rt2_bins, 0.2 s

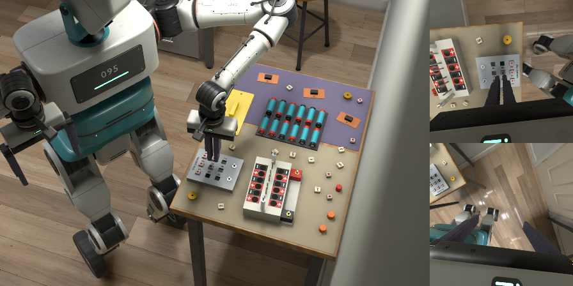R 259 -240 293, 0 0 -100, 0 -100 0, 128. L 343 174 71, 0 0 -100, -78 -62 0, 8. Base. Camera 1114 -363 1384, -49 35 -80, 59 80 -2

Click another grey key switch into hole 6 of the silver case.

0 128 128 128 128 128 128 0 132 157 139 128 127 170 237 128 128 128
